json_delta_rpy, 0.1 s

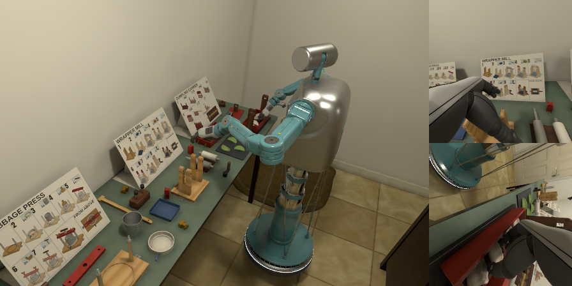R 399 -434 42, 62 -19 -77, 0 97 -24, 23, tips 14 20 124, 15 74 125, 7 43 70. L 449 346 276, 25 -44 -87, -87 -49 0, 96, tips 15 12 123, 21 -106 124, 4 -106 125. Base. Camera -128 1557 1175, 33 -76 -56, -90 -44 7

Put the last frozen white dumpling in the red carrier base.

{"right": {"position": {"x": -0.5, "y": 1.0, "z": 0.8}, "rotation": {"roll": 3.3, "pitch": 0.0, "yaw": -0.4}, "grip": 0.26, "middle": {"middle_x": 0.0, "middle_y": 0.1, "middle_z": 1.5}}}
